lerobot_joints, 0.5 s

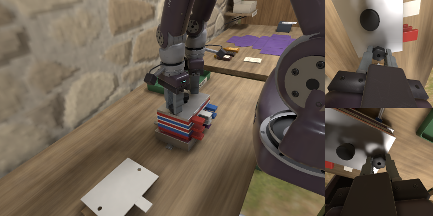R joints -12 22 32 105 -1 21 -21, 394 -122 967, 0 0 -100, 55 -83 0, 32. L joints -27 26 31 98 1 26 -85, 393 22 967, 0 0 -100, -93 36 0, 31. Torso joints 795. Base. Camera 109 478 1324, 49 -67 -56, -83 -55 -6
{"right_j1.pos": -11.6, "right_j2.pos": 22.2, "right_j3.pos": 31.8, "right_j4.pos": 104.7, "right_j5.pos": -0.7, "right_j6.pos": 21.4, "right_j7.pos": -21.2, "right_grip.pos": 34, "left_j1.pos": -26.5, "left_j2.pos": 25.9, "left_j3.pos": 30.7, "left_j4.pos": 97.5, "left_j5.pos": 0.6, "left_j6.pos": 25.9, "left_j7.pos": -85.3, "left_grip.pos": 33, "t1.pos": 795.3, "forward.pos": 0.0, "left.pos": 0.0, "turn_left.pos": 0.0}

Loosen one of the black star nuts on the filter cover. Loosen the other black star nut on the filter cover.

{"right_j1.pos": -11.3, "right_j2.pos": 22.0, "right_j3.pos": 32.1, "right_j4.pos": 104.5, "right_j5.pos": 0.6, "right_j6.pos": 21.6, "right_j7.pos": -87.2, "right_grip.pos": 0, "left_j1.pos": -26.6, "left_j2.pos": 25.8, "left_j3.pos": 30.7, "left_j4.pos": 97.5, "left_j5.pos": 0.0, "left_j6.pos": 26.1, "left_j7.pos": -20.0, "left_grip.pos": 0, "t1.pos": 795.3, "forward.pos": 0.0, "left.pos": 0.0, "turn_left.pos": 0.0}
